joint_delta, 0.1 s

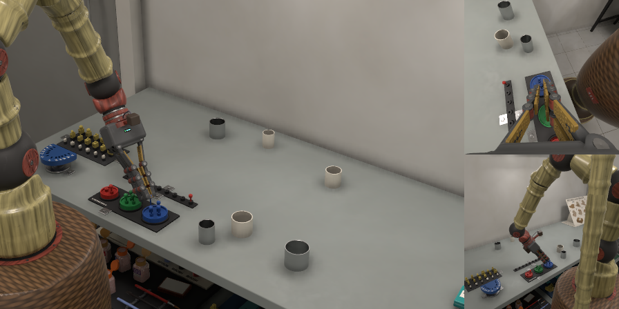R joints -16 -10 63 97 -37 57 -31, 380 -44 64, -16 -57 -81, -97 26 1, 8. Torso joints 228. Base. Camera -763 -1096 1063, 71 50 -50, 58 -82 0

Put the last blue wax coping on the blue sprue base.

R500503501498499498501499 B500500500
